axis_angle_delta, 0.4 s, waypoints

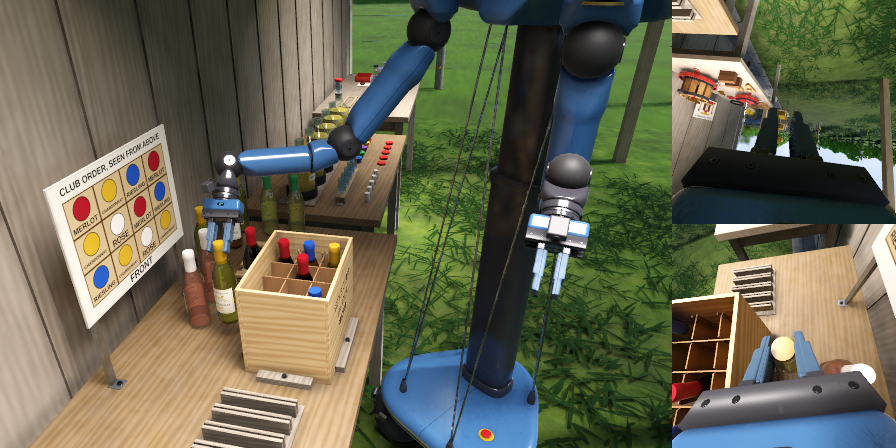R 699 -321 288, 49 49 -72, 70 -71 -1, 30. L 445 390 433, 71 34 -62, -43 90 0, 20. Base. Camera 1138 699 922, -55 -69 -47, -77 63 -2

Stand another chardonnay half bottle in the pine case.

right position: -0.3 0.8 16.9; rotation: 0.18 -0.98 0.03 1.0; gripper: 1.7
left position: -0.2 0.1 0.0; rotation: -0.51 -0.86 -0.11 0.1
base: 0.0 0.0 0.0
